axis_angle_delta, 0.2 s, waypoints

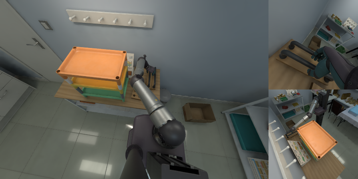R 719 73 120, 12 0 -99, 0 -100 0, 41, tips 15 19 124, 21 74 125, 4 74 126, -12 75 121, -27 78 109. Base. Camera 9 165 957, 48 7 -88, 14 -99 0

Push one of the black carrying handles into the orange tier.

position: 0.2 0.0 -2.9; rotation: 0.43 0.36 0.83 0.5; gripper: 2.7; thumb: 0.0 0.6 0.0; index: 0.0 -0.8 0.0; middle: 0.0 -1.0 0.0; ring: 0.0 -0.8 0.0; little: 0.0 -0.7 0.0
base: 0.0 0.0 0.0
